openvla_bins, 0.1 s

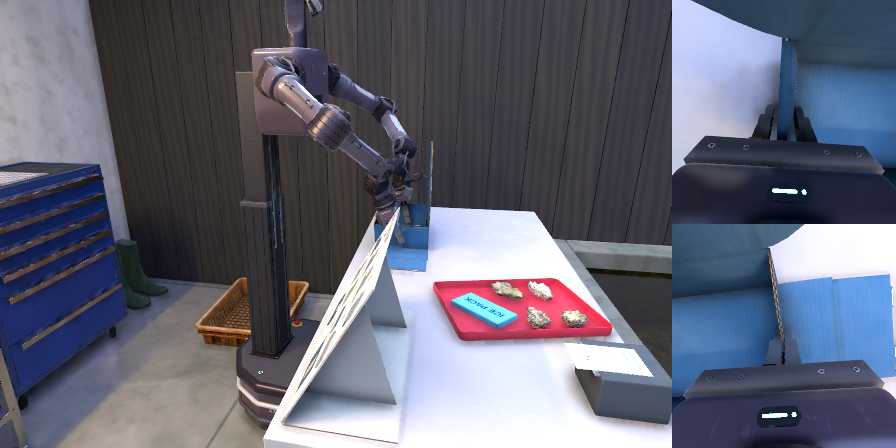R 218 51 1446, 43 88 20, -22 31 -92, 3. L 281 -21 1688, 23 94 26, -21 31 -93, 28. Base. Camera 1342, -2 -95 -31

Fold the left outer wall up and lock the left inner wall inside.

128 128 128 128 128 128 0 128 128 128 128 128 128 65 128 128 128
